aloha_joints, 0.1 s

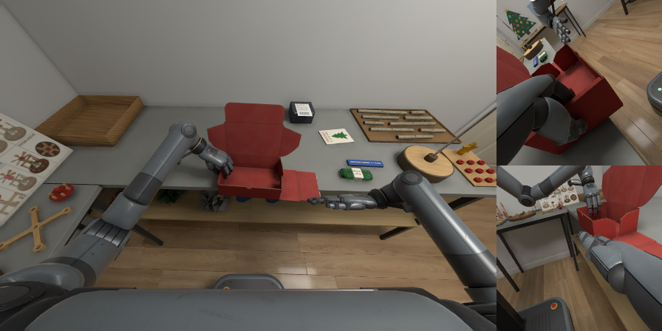R joints -15 53 6 107 113 -92 -31, 317 -294 818, -57 48 -67, 59 80 7, 28, tips 59 103 74, 33 142 97, 6 153 101, -22 145 97. L joints 26 30 -21 99 77 -91 -60, 514 110 822, -2 -7 -100, 17 98 -7, 3, tips 17 -43 122, 25 -63 125, 6 -63 123, -14 -62 120. Torso joints 622. Base. Head 0 52. Camera 123 0 1371, 62 0 -78, 0 -100 0
[0.454, 0.524, -0.363, 1.720, 1.345, -1.597, -1.052, 0.03, 0.017, -0.043, 0.122, 0.025, -0.063, 0.125, 0.006, -0.063, 0.123, -0.014, -0.062, 0.120, -0.267, 0.919, 0.112, 1.875, 1.981, -1.599, -0.543, 0.30, 0.059, 0.103, 0.074, 0.033, 0.142, 0.097, 0.006, 0.153, 0.101, -0.022, 0.145, 0.097, 0.622, 0.000, 0.000, 0.000, 0.000, 0.899]

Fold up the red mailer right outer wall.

[0.452, 0.519, -0.377, 1.699, 1.336, -1.589, -1.064, 0.00, 0.021, -0.070, 0.108, 0.023, -0.044, 0.118, 0.006, -0.058, 0.121, -0.014, -0.060, 0.119, -0.394, 0.894, 0.195, 1.966, 1.899, -1.529, -0.747, 0.30, 0.058, 0.103, 0.074, 0.033, 0.142, 0.097, 0.006, 0.154, 0.101, -0.022, 0.145, 0.097, 0.621, 0.000, 0.000, 0.000, -0.001, 0.897]
